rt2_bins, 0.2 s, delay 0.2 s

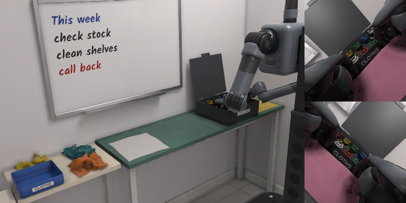R 453 -116 40, 27 0 -96, 95 15 27, 30, tips 17 23 123, 26 70 124, 6 70 124, -15 70 121. L 456 50 41, 28 -1 -96, -95 16 -27, 29, tips 17 -24 123, 26 -69 125, 6 -69 124, -15 -70 121. Base. Camera -835 1476 740, 78 -54 -30, -58 -81 -5

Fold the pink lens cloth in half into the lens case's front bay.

0 127 128 136 128 128 128 175 128 128 128 128 128 128 128 128 128 128 128 128 127 128 136 128 130 128 177 128 128 128 128 128 128 128 128 128 128 128 128 128 128 128
